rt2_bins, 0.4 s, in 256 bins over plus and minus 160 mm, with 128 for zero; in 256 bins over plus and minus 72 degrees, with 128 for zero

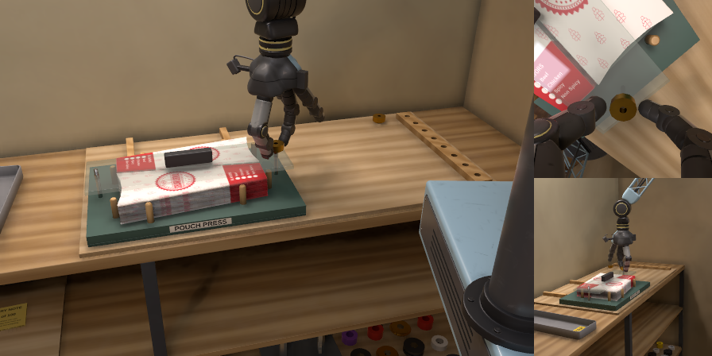R 568 428 105, 0 0 -100, 87 -50 0, 37, tips 0 -32 176, 30 125 157, 0 29 178, -30 125 157. Camera -432 396 582, 87 4 -49, 4 -100 -1

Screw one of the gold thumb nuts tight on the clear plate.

0 128 128 128 128 129 206 193 128 128 128 128 128 128 128 128 128 128 128 128
